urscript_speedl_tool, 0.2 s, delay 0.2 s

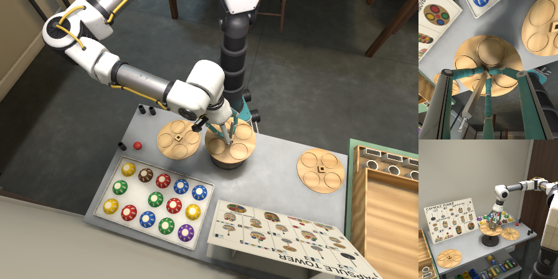R 56 737 346, 24 97 -6, -22 11 97, 17, tips 0 -19 199, 8 3 197, -14 9 199. Base. Camera 879, -1 91 41, 100 1 0

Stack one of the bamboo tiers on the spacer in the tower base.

speedl(in_tool([0.018, 0.012, 0.078, 0.00, -0.02, 0.00]), a=5)
rq_move(253)
set_thumb([0.000, 0.003, 0.005])
set_index([0.000, 0.000, 0.000])
set_middle([0.000, 0.000, 0.000])
set_base([0.000, 0.000, 0.00])
